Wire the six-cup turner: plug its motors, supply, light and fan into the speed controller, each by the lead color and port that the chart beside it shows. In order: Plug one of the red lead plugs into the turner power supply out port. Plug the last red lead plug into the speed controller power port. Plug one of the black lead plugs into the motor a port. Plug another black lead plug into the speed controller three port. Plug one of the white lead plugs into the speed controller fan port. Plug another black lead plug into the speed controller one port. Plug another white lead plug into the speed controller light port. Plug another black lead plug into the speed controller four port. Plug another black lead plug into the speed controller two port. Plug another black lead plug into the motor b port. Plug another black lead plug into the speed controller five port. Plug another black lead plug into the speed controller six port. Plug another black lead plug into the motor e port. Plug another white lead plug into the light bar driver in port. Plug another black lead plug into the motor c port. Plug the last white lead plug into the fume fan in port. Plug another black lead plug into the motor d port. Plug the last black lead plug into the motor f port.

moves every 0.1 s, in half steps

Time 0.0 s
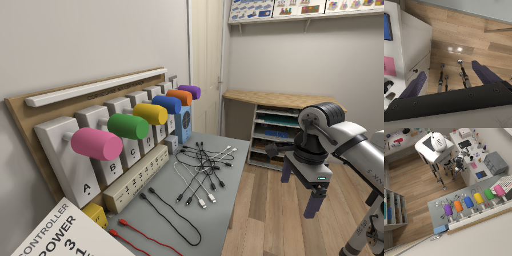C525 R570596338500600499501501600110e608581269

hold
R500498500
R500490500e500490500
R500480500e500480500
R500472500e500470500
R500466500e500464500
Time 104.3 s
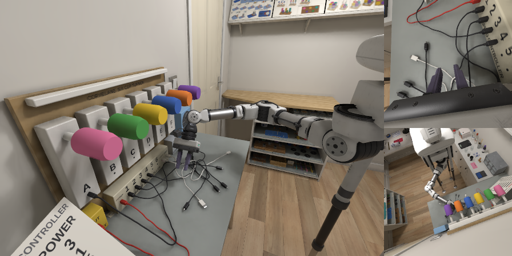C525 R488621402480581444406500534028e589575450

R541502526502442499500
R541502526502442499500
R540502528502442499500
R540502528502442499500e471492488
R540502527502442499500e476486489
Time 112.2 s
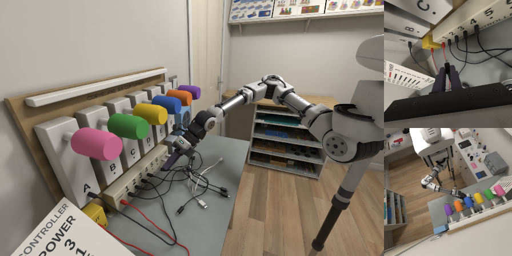C525 R472603380432563463521565573012e587544445

R396502460465528519500
R400508464465522519500
R417514474470516517500
R437516486478512516500
R465510495489508509500
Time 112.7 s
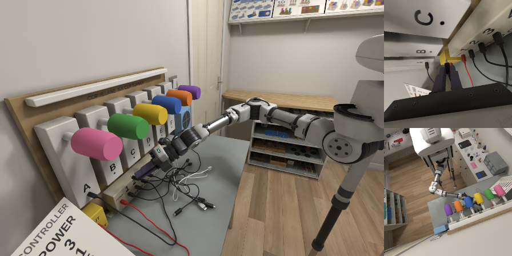C525 R449605371418541461520585548012e573570442

hold
hold
hold
hold
R494494496
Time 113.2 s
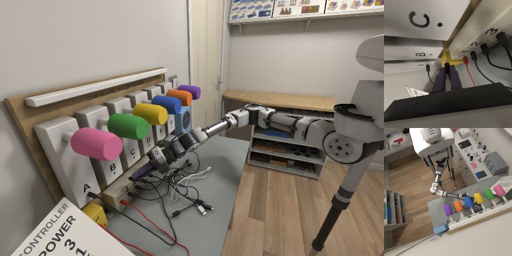C525 R447605371416540462520587546012e572574442

R488486492e485482496
R481476486
R477472486500498500500
R476472489
R476476491
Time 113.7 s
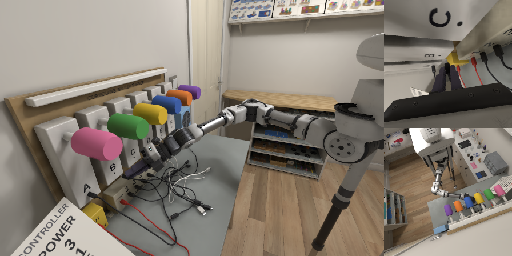C525 R443599368417540461520586546012e567567438

R478484494
R480490500
R481496506
R482498508e489482489
R482500508498500501500
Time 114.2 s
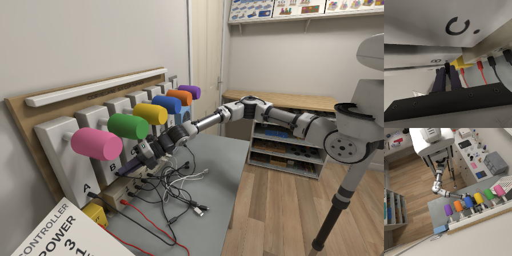C525 R438597368417540461520586546012e564563436

R478500509
R478500509
R478498509
R482498508
hold
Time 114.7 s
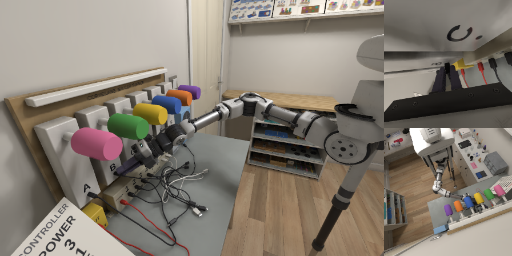C525 R436597369418540460520587546012e563559434

hold
R487500506
R493500503
R498500501
R502500499
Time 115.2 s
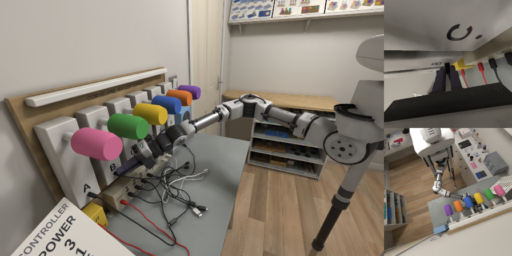C525 R436597369417540460520587546012e563562435

R502500499
hold
hold
R502500499500500500513
R500500500
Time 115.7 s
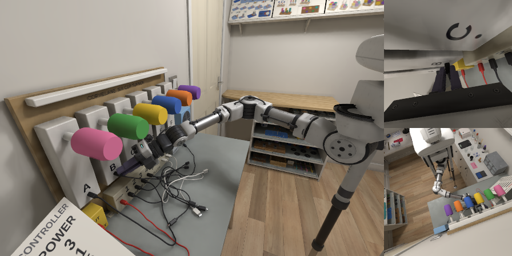C525 R436597369417539461519587546012e563563435

hold
hold
hold
hold
hold
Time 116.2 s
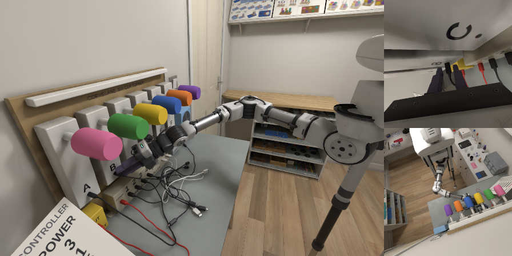C525 R436597369417539461519587546025e563563435

hold
R515496504
R530490509e525486518
R547482513e537482525
R558482512502496499500e545478529
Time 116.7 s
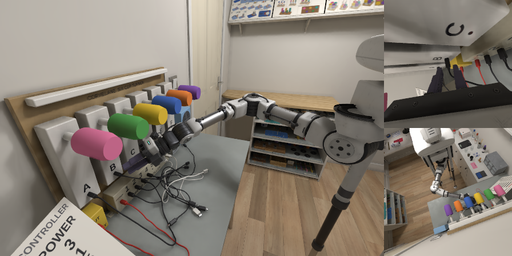C525 R444595371417539461519587546025e568561439

R568496506503486497500
R569510499507478495503e543432514
R556520493508474494500e530458509
R542524491507474495500e518512512
R534524488507474497500
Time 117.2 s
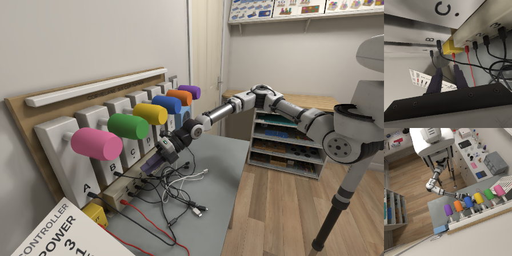C525 R458598370428545448513583554028e578553443

R534524488507474497500
R537528489509464496500
R543530488514452496500
R544530490516444497500e490580491
R541528489519442498500e476542484
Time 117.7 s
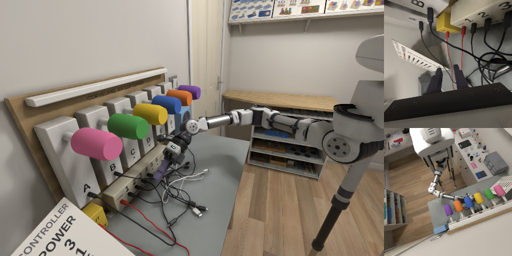C525 R469605367453554430491576564028e579578445

R539526490519442498500
R537526491518444501500
R534524492517444504500
R532524493518444506500e458500472
R530522494518444506500e458488472
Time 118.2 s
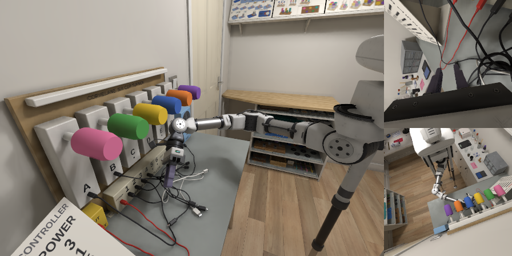C525 R478611365489565424456565562028e570582439

R531522496517444508500e458486472
R531522496515442509500e459492470
R530520494514444512500e461492471
R530520494512444512500e467490473
R531520496512444512500e469490474
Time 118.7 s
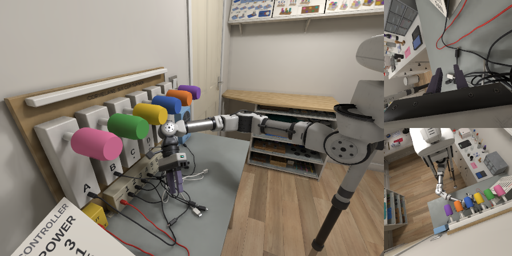C525 R486616364517573434426554540028e561580432

R529518496511444515500e472494475
R526516495509444516500e475494476
R524514496506444515500e475490476
R522512499504444515500e478492479
R520510500503444516500e484494483
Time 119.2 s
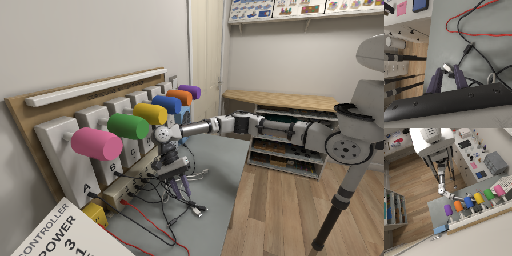C525 R493621364537581455408539495028e554578426

R522510499501444517500e488494488
R522510499501444517500e492494491
R522510499498444516500e492498491
R520510500496444517500e493486494
R518508501494442516500e494472496
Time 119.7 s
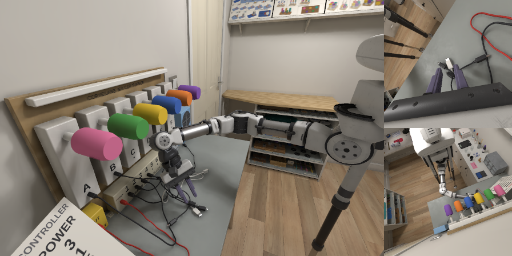C525 R498624364542587474418524448028e552576424

R516504502494444516500e495462498
R514502503493444514500
R513500505490444513500e500490500
R511500506488444512500
R508504508488444512500
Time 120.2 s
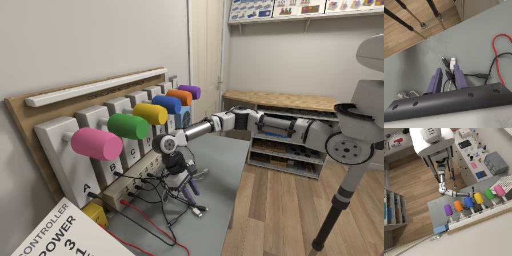C525 R502624365541590487449511415028e551571424

R504508509487444510500
R498510510488452507500
R495512509492462506500
R494508507495476504500e497466499
hold
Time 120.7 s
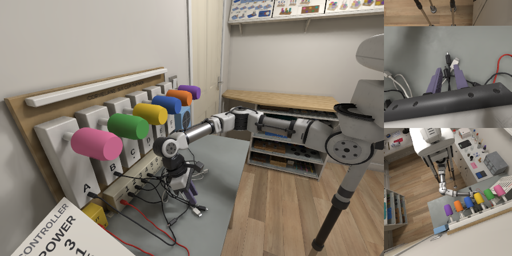C525 R501626367538592495485500401028e551571423

hold
hold
R520510496511504500497
R539518490522508499500
R545524487524510501500
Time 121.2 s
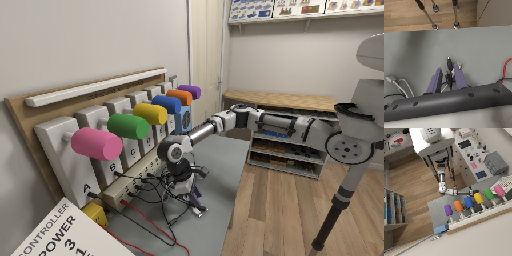C525 R505628366538592500483508402028e551569424

R537528491520510500500
R526532495512506502500e500500500
R513532499504502500500e500504500
R499526503
R491518504
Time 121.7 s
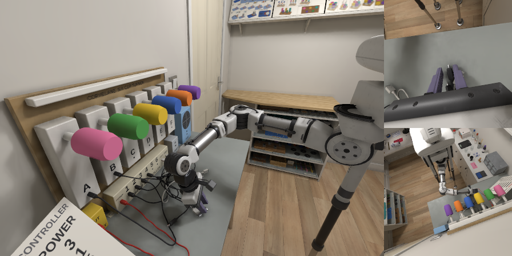C525 R510636365538592508478517404025e551570423

R486508502
R487504499
R491500499
hold
hold
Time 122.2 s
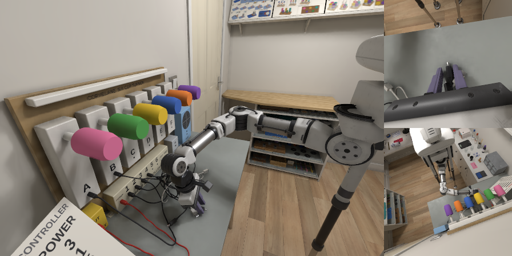C525 R508637365538592507478517404025e550571422

R500500500500500500475
hold
R500502500
hold
hold
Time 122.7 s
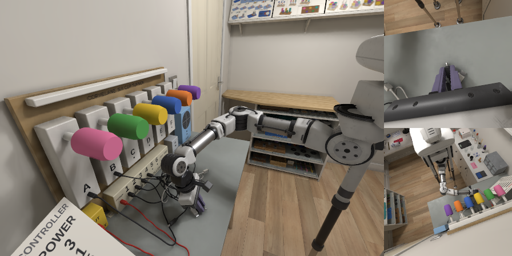C525 R508637365538592507478517404012e550571422

hold
hold
hold
R514490496497508499500
R527478493493520499500
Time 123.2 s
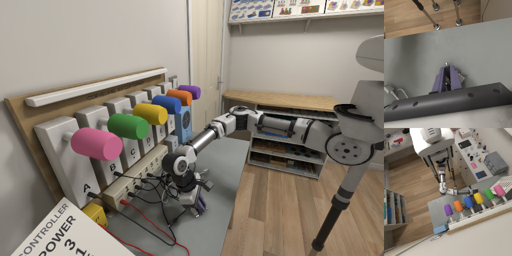C525 R510636364539592505474516405012e551571423

R537466495488534498500e534494540
R538458497487546495500e547494549
R532456499485554496500e553496553
R523456503486558497500
R512460508488560498500
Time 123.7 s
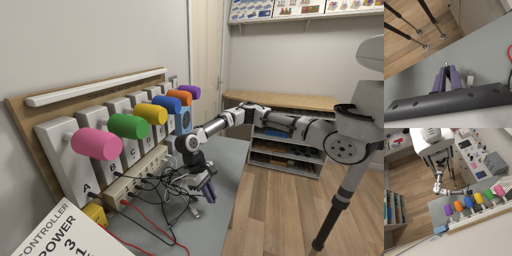C525 R518625364536590477435507424012e563570435

R505464511488560498500e560502544
R496466515488558498500e559498540
R489468520488558498500e560498539
R483470522489560500500e560500533
R480472524489560500500e560498533
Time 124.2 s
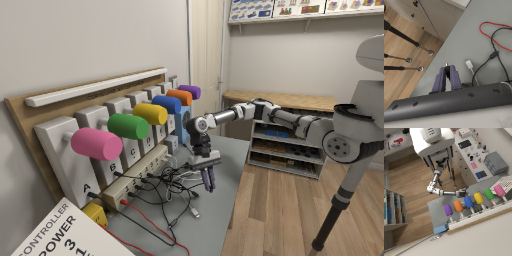C525 R516617369517587453405502469012e579570446

R478474525489560500500e559496527
R478478525490556502500e553496521
R486488517494536501500
hold
hold
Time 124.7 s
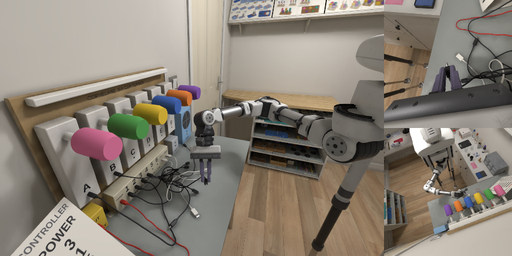C525 R512613373500584445400501501012e590569450

R500500500
hold
hold
R494496507498512501500
R487492514496528502500
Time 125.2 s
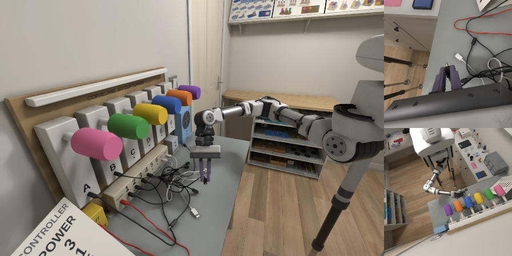C525 R511612374496583445400500507012e591569451

R480488524494542501500e540492513
R475486528492550501500e545490513
R470486532491556504500e546484511
R468488531492556506500
R468490533493558505500
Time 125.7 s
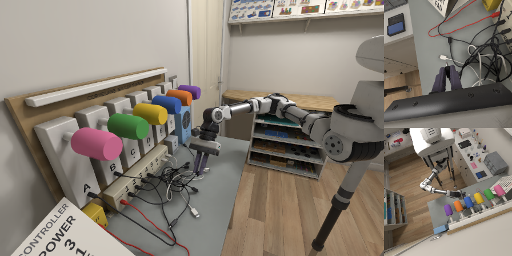C525 R504609381468579447414500552012e601566453

R467488534493558505500
R467494536495558504500e524456501
R464496537495556504500e516446497
R464498537496556506500e505440491
R462500538496558506500
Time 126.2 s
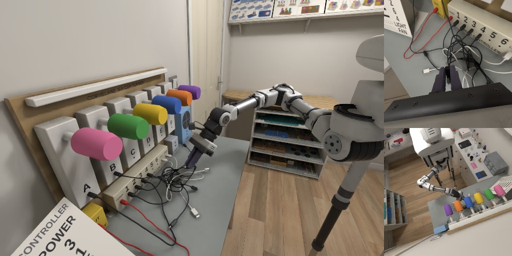C525 R494608391442575468452500588012e607555453

R460500539498558505500
R456502540500558504500
R453504542500560504500
R448504546499560503500
R443510550499558498500
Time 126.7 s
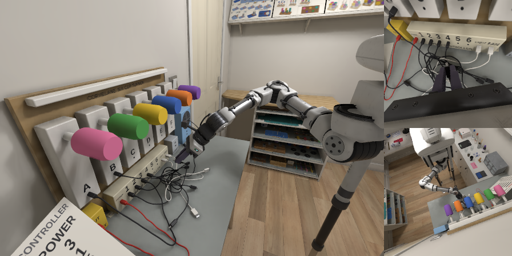C525 R482609402431573501503500600012e598550451

R442520553499556492500e423506477
R445536554497550484500e421508473
R452550551495542478500e425514471
R468554542492528475500e442520477
R480546530492516477500e460516482
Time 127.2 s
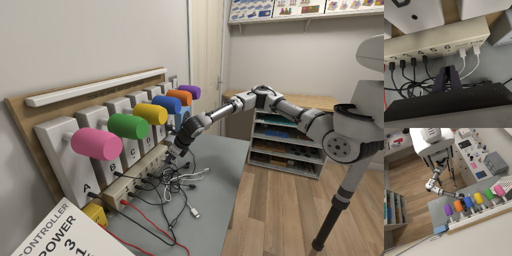C525 R470619414447582521537501593012e579554444

R492526517494506487500e478508490
Re495504498
hold
hold
hold
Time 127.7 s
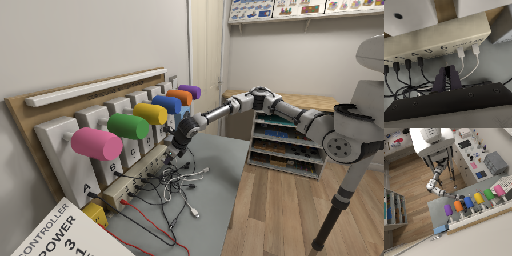C525 R469622416452586520540501592012e577555443

hold
hold
hold
hold
hold
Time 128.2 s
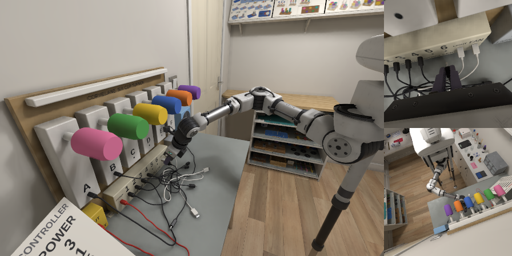C525 R469622416452586520540501592012e577555443

hold
R491504493498500496500
R481506486496500491500
R473510477494500487500
R467512475494500485500
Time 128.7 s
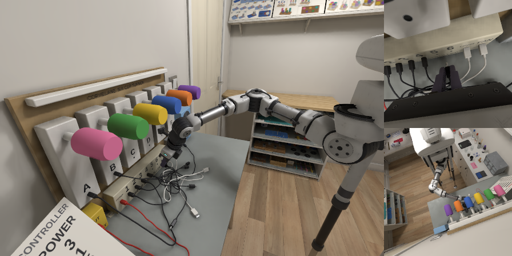C525 R465623412459589517540501592012e572557440

R468516477494500485500
R471518482495500489500
R475518491498500494500
R478518501e478506483
R482512508
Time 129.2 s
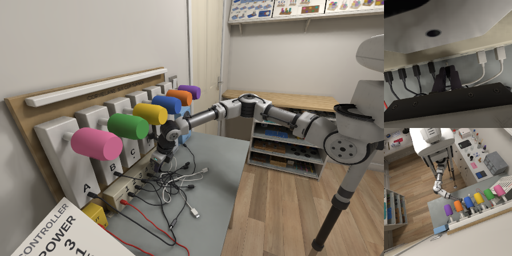C525 R458628410465593515540501592012e562560434

R483504507500500500500
R483502507
R483500507
R482504508
R480504509501500502500
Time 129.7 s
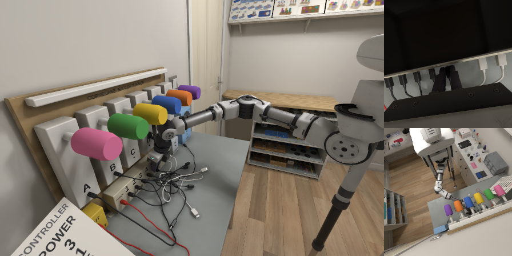C525 R455628411467593514540500592012e559561431

R480504509
R480504509
hold
hold
hold
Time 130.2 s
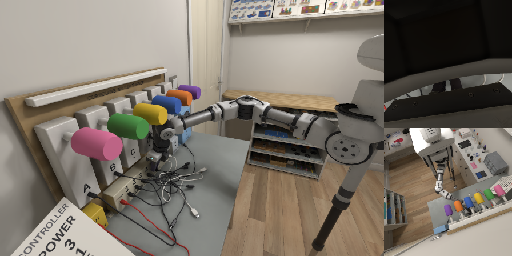C525 R455628412468594514540500592012e558562430

R487502506
R493502503
R498502501
R502500499
R504500498
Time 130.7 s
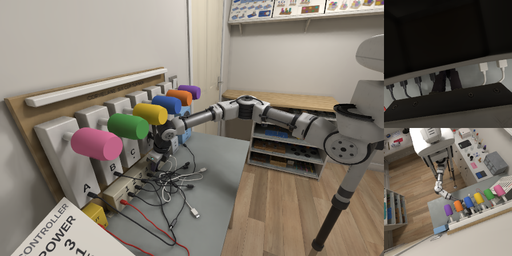C525 R455628412465593515540500592012e559562432

hold
hold
R502500499499500498513
R500500500
hold
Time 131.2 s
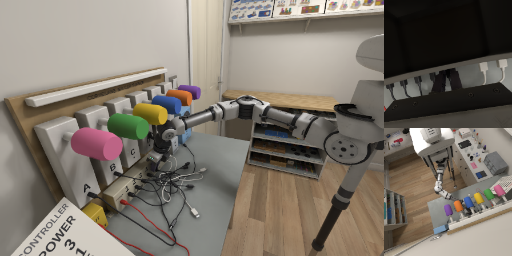C525 R455628412466593515540500592020e560562432

hold
hold
hold
hold
R502500499
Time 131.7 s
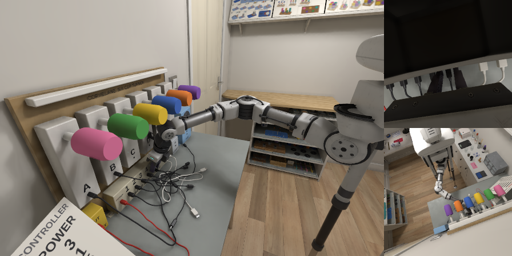C525 R455628412466593515540500592025e559562432

R506500498
R507500497
R507500497
hold
hold
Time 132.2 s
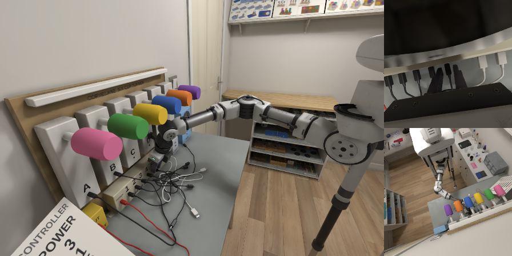C525 R456628411466593515540500592025e560562432

hold
R500500500500500500475
hold
hold
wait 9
R498500501
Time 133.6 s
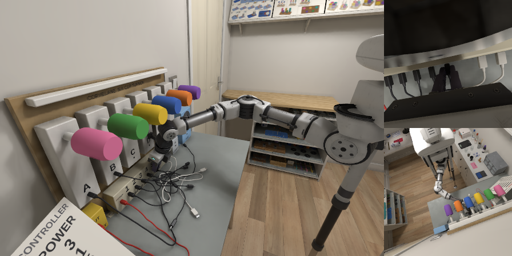C525 R456628411466593515540500592012e560562432

R494500502
R491500504
R487500506501500502500
R485500506
R485500506e496494495
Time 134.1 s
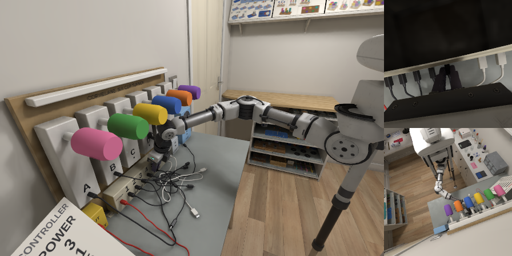C525 R456628411467593514540500592012e559562431

hold
hold
hold
R494500502
R502500499
R504500498
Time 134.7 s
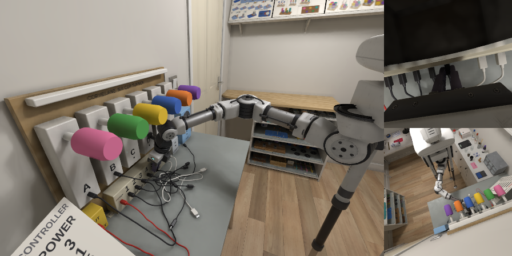C525 R456628411467593515540500592012e560561432

hold
hold
R502500499500500500513
R500500500
hold
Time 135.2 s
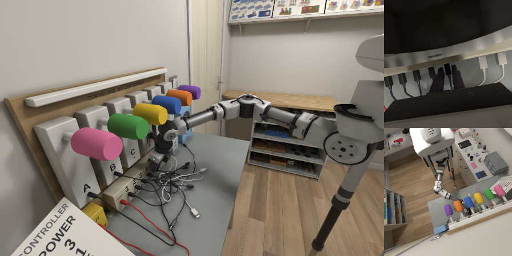C525 R456628411465593515540500592024e560561432

hold
hold
hold
hold
R504492498503500507500
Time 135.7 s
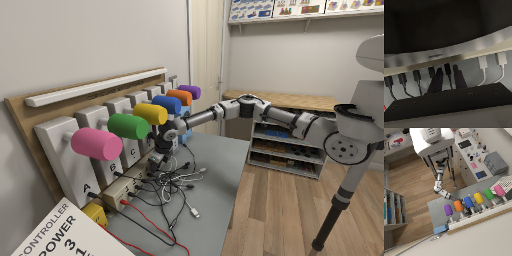C525 R456628411465593515540500592025e560561432

R508484499507500517500
R514476498513502525500
R519472498515504530503
R526470500514516529500e535470520
R534470503510528524500e518470507
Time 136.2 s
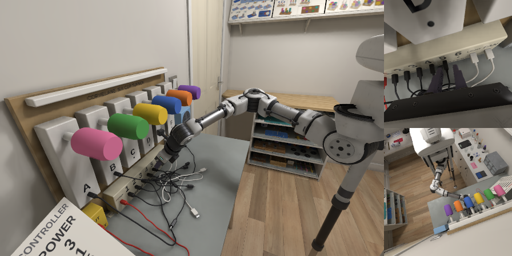C525 R461621411447579529547500588025e568556438

R540472507509542516500e503474497
R544478512507552510500e488482488
R542486517503558503500e476490480
R540494522499560498500e473496479
R539504525496560495500e472506479
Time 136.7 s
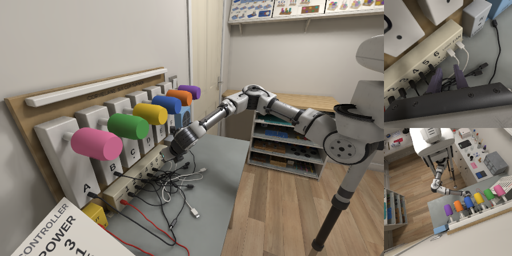C525 R472617415463575554583501556028e566552435

R538508527493560494500e476514484
R536512528491560495500e479518487
R535510526489560496500e482516488
R533512527488558497500e485516491
R531514526488558498500
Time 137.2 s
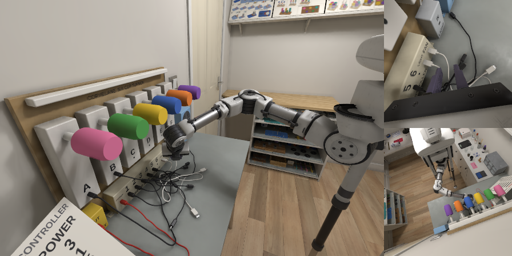C525 R481620423497582558600500505028e561555432

R528520525487558501500
R523524523486558502500
R520526522486556502500e494514496
R517524519486554504500e496498495
R514518518489546505500e500500500
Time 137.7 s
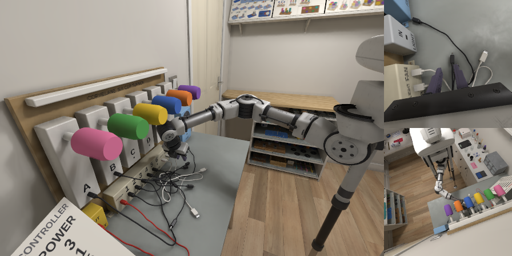C525 R487626428521588542589500455028e559560431

R512516512492536506500
R506512508495520504500
R502504504
hold
hold
